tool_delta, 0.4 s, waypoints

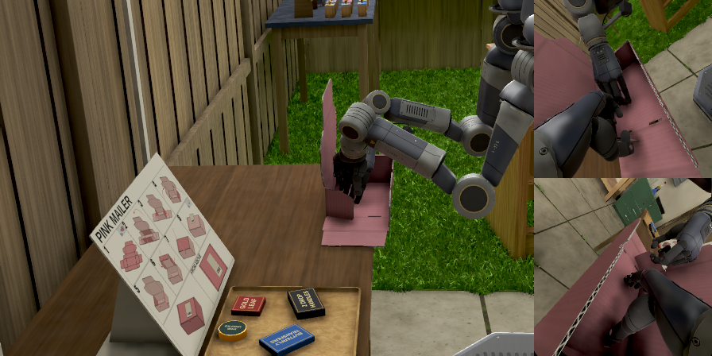R 179 802 1966, -31 95 3, -15 -2 -99, 96, tips 15 -14 122, 21 108 123, 4 106 125, -12 107 121, -27 101 104. L 165 749 1826, -7 100 -4, 0 -4 -100, 15, tips 17 -25 106, 18 -67 108, 6 -44 74, -10 -40 66, -21 -39 59. Base. Camera 1595, -2 36 93, 100 7 0

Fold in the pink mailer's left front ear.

R506498517500502499495t505510503i503494502m501500500r500500500l499503498 L513517474515509475498t501498500i500500500m500500500r500500500l500500499 B500500500
